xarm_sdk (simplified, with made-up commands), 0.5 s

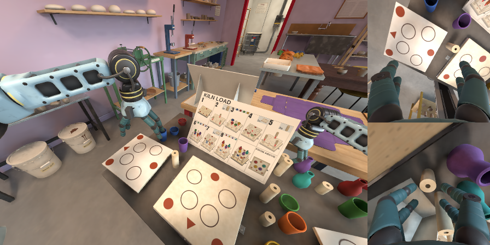R 529 -434 60, -11 18 -98, -87 -50 0, 44, tips 19 -30 131, 19 30 131, -19 30 131, -19 -30 131. L 448 184 245, 0 0 -100, 0 -100 0, 112, tips 19 66 131, 19 -66 131, -19 -66 131, -19 66 131. Base. Camera 139 7 549, 77 7 -63, 9 -100 0
right.set_servo_cartesian([528.9, -434.3, 60.1, 179.7, 12.3, -60.3])
right.set_gripper_position(334)
right.move_thumb(18.6, -30.1, 130.7)
right.move_index(18.6, 30.1, 131.0)
right.move_middle(-18.6, 30.1, 131.0)
right.move_ring(-18.6, -30.0, 131.0)
left.set_servo_cartesian([448.1, 184.5, 245.4, -179.9, 0.0, 0.0])
left.set_gripper_position(850)
left.move_thumb(18.6, 66.1, 131.0)
left.move_index(18.6, -66.1, 131.0)
left.move_middle(-18.6, -66.1, 131.0)
left.move_ring(-18.6, 66.1, 131.0)
base.move(0.0, 0.0, 0.0)

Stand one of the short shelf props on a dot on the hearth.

right.set_servo_cartesian([529.0, -434.9, 42.7, 179.9, 12.2, -60.4])
right.set_gripper_position(281)
right.move_thumb(18.6, -26.6, 130.8)
right.move_index(18.6, 26.0, 130.6)
right.move_middle(-18.6, 26.0, 130.6)
right.move_ring(-18.6, -26.9, 130.6)
left.set_servo_cartesian([447.9, 184.5, 245.4, -180.0, 0.0, 0.0])
base.move(-0.1, 0.0, 0.0)
